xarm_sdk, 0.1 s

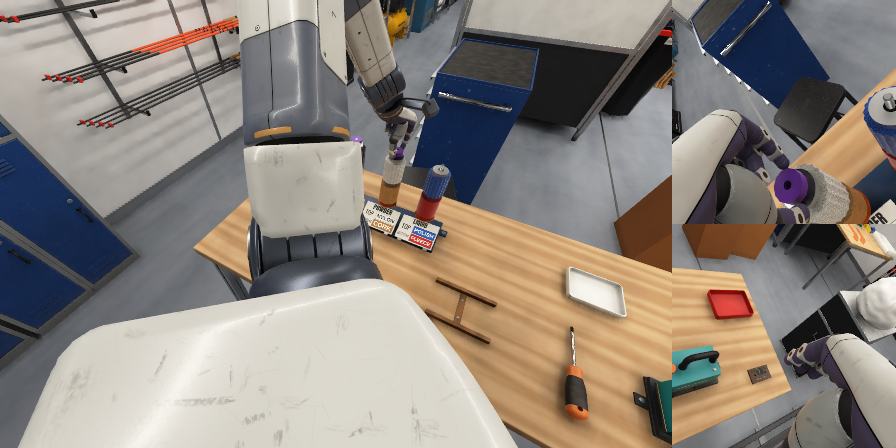R 611 -135 455, 0 0 -100, 100 0 0, 96, tips 15 -12 123, 21 106 124, 4 106 125, -13 107 122, -28 104 102. L 344 640 240, 0 0 -100, -77 -64 0, 22, tips 15 -21 125, 15 -72 125, 7 -43 74, -10 -40 66, -21 -39 59. Base. Head 79 49. Camera 65 76 648, 13 64 -76, 98 -20 0
right.set_servo_cartesian([610.5, -134.8, 455.1, 180.0, 0.0, 90.0])
right.set_gripper_position(850)
right.move_thumb(14.9, -12.0, 123.1)
right.move_index(21.1, 105.6, 124.2)
right.move_middle(3.9, 106.3, 125.3)
right.move_ring(-12.5, 106.7, 121.6)
right.move_little(-28.1, 104.4, 102.2)
left.set_servo_cartesian([343.8, 639.5, 240.0, 179.9, 0.1, -50.3])
left.set_gripper_position(194)
left.move_thumb(15.4, -20.9, 124.7)
left.move_index(15.1, -72.4, 125.3)
left.move_middle(6.5, -43.3, 74.0)
left.move_ring(-9.6, -40.2, 65.8)
left.move_little(-20.8, -39.4, 59.2)
base.move(0.0, 0.0, 0.0)
head.move(78.7, 49.4)

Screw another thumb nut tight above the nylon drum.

right.set_servo_cartesian([610.4, -134.4, 455.2, 180.0, 0.0, 90.0])
left.set_servo_cartesian([343.8, 639.8, 239.5, 179.9, 0.1, -50.8])
left.set_gripper_position(186)
left.move_thumb(15.5, -23.3, 124.7)
left.move_index(15.1, -70.8, 125.3)
left.move_middle(6.5, -43.4, 74.2)
left.move_ring(-9.7, -40.2, 65.5)
left.move_little(-20.6, -39.5, 59.2)
head.move(78.6, 49.4)
